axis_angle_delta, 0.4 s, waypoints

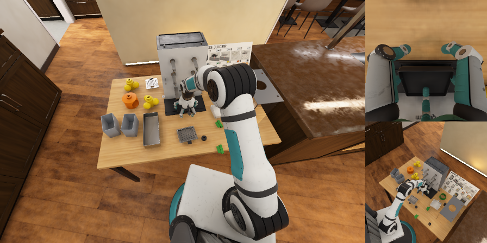R 574 344 41, 10 5 -99, 49 87 10, 114, tips 0 -63 147, 60 -19 147, 41 57 146, -37 51 146, -67 -21 146. Base. Head 16 58. Camera 9 208 815, 51 14 -85, 28 -96 0

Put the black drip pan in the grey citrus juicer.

position: 0.6 0.3 -1.3; rotation: 0.70 -0.37 0.62 0.8; gripper: 9.9; thumb: 0.0 0.0 0.0; index: 0.0 0.0 0.0; middle: -3.7 -3.3 -0.9; ring: 0.0 0.0 0.0; little: 4.3 2.4 -0.9
